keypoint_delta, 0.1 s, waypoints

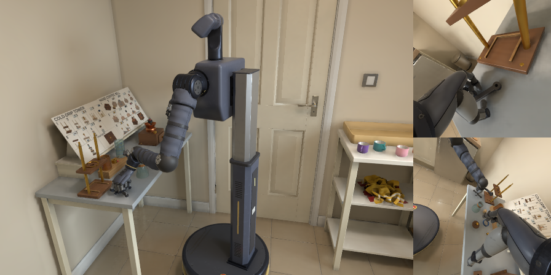R -181 493 1644, 0 100 0, -63 0 -78, 96, tips 15 -12 123, 21 106 124, 4 106 125, -13 107 122, -28 104 102. L -453 782 1253, 0 100 0, 73 0 68, 14, tips 17 -27 107, 17 -67 108, 6 -43 74, -10 -40 66, -22 -40 59. Base. Camera 1541, -1 36 93, 100 3 0

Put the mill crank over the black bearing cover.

R500500500500500500500500500i500500500 L500501500496500497503500503t501498500i500503500m500500500r500500500l500500500 B499500500
